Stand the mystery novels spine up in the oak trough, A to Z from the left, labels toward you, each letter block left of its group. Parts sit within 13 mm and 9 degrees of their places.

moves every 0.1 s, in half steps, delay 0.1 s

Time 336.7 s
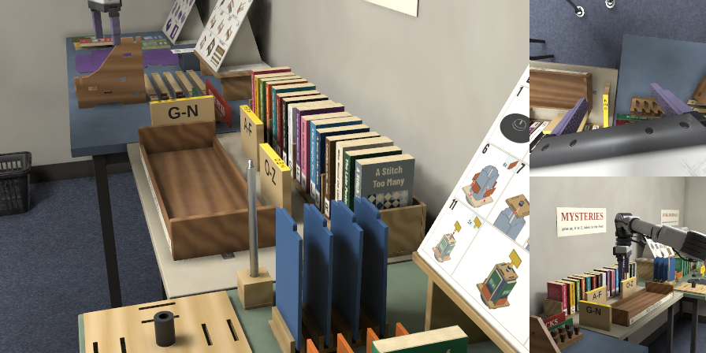C521 R393585724500600500443500583110e304545725

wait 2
R502500500500496498500
R504502500499488496500
R504502500499482494500
R506502501499476492500
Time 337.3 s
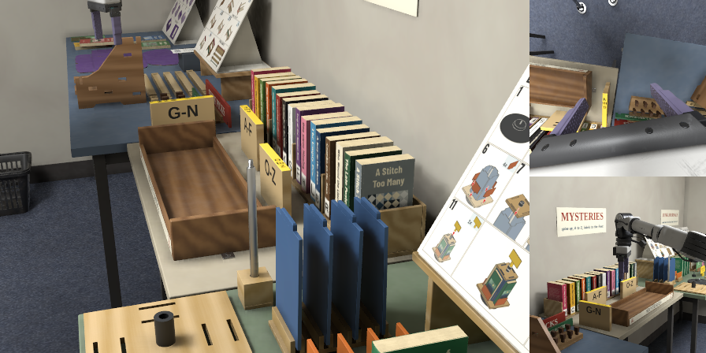C521 R393585724502600500437502578110e303545725

R510502499497468490500
R512502499496460487500
R512502501494454485500
R514502502490450483500
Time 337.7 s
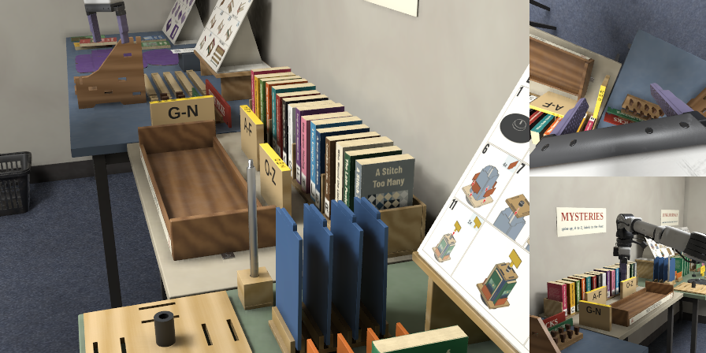C521 R396586724512599499418510557110e300546724

R516500500488446482500e480518498
R518498502486440482500e480520498
R518496502482436480500
R518494502481434477500
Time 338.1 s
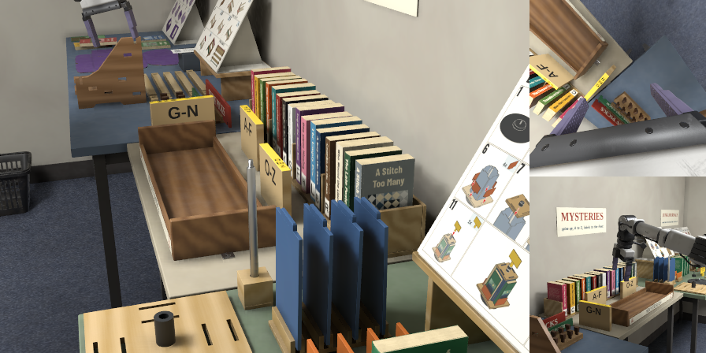C521 R399585724526596497405526515110e296550723

R518490502477432477500
R520488502473432476500
R520486504469430476500
R518484504466432478500
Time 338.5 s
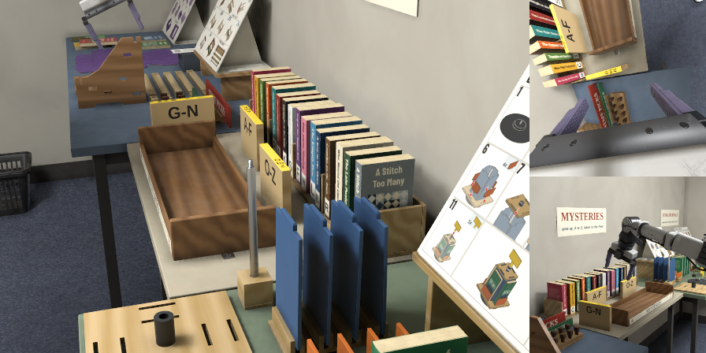C521 R403583725544590497417540461110e290552721

R516482504462434477500e475520491
R514480504461436475500e473522489
R513478506461438477500e473518489
R511474505459444477500e477518489
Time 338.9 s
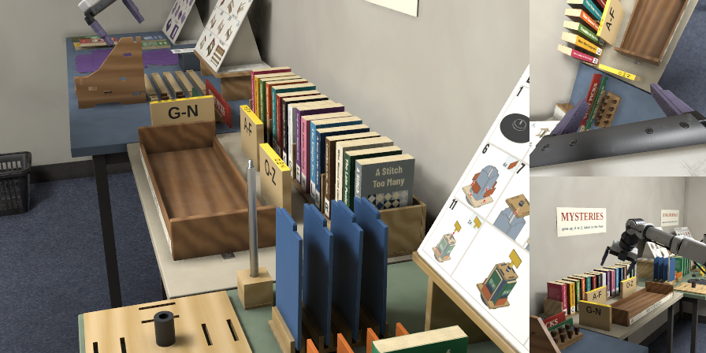C521 R406579726560580498453533418110e284555719

R509474505459448477500e479520489
R507476505460452479500
R507476505462458481500
R505478505464462481500
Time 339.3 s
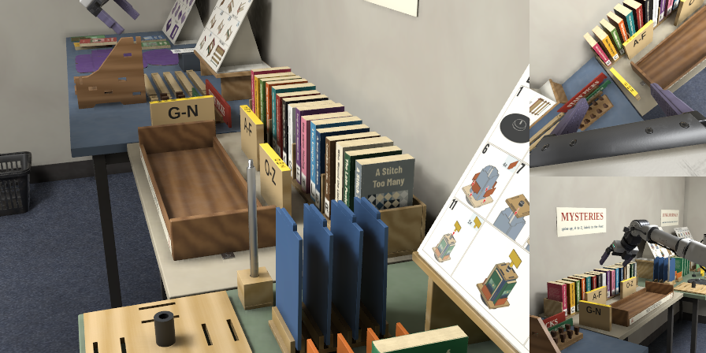C521 R408573727572569500490510401110e280558717

R503480504466466482500
R502482502470472484500
R502484502475478487500
R502486502481484490500
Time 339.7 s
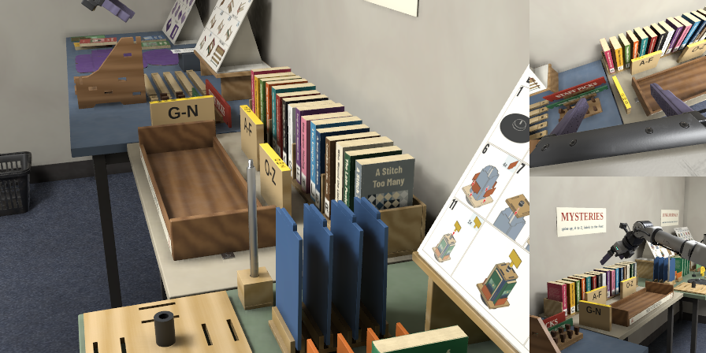C521 R409569728580561502511488401110e276560715

R502490502485488492500
R500494502491492495500
R500496500494496497500
R500498500
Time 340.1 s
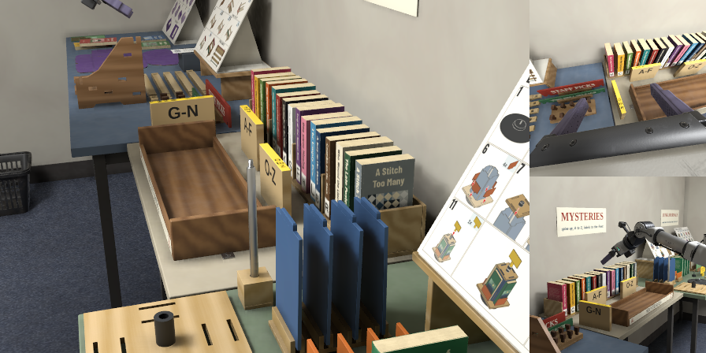C521 R409568728582557502517479404110e275561714

hold
hold
R500502500e504508502
R500510500e502516502
R500526500e500526500
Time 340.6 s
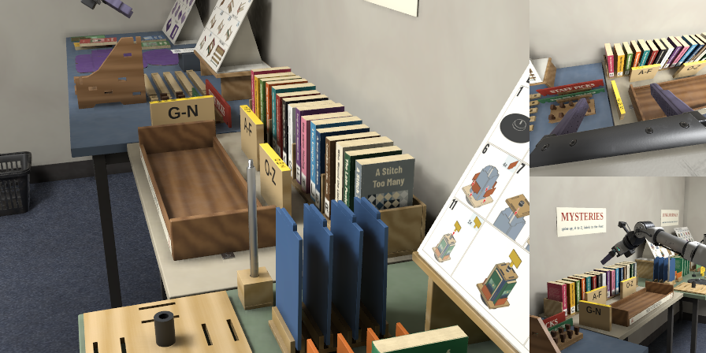C521 R409568728582557502517479404110e276562714

R500540500e500538500
R500546500e500540498
R500540500e500540500
R500526500e502532500
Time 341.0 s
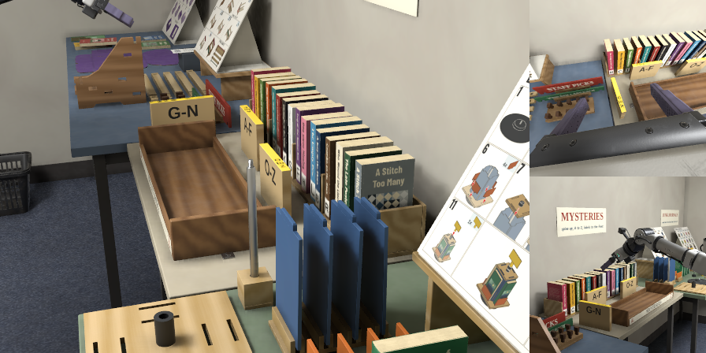C521 R409577728582557502517479404110e275571714

R500510500e502512500
Re500502500
hold
hold
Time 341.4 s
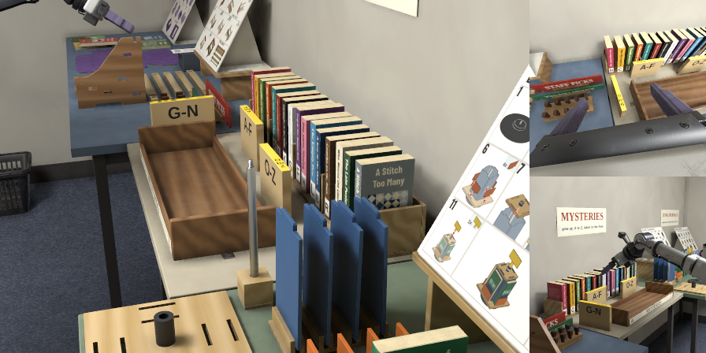C521 R409579728582557502517479404110e275572714

hold
B501499498
B505493489
B511484475
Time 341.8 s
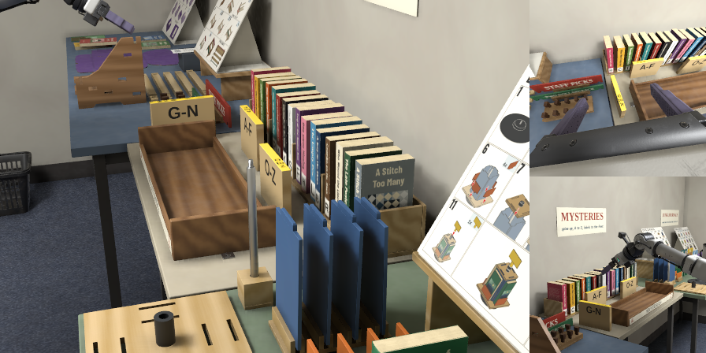C521 R411579726582557501516479404110e278573714

B517475461
B521468450
B523464444
B524462442
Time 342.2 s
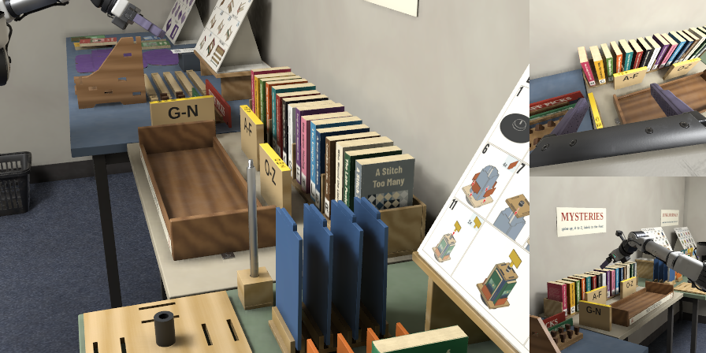C521 R441579700581557490503479402110e306573707

B523464444
B520469451
B516476462
B511484475
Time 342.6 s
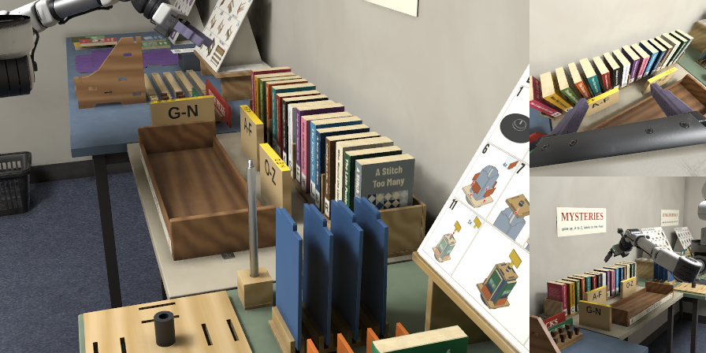C521 R468579668579557478488479403110e336572695

hold
hold
hold
hold
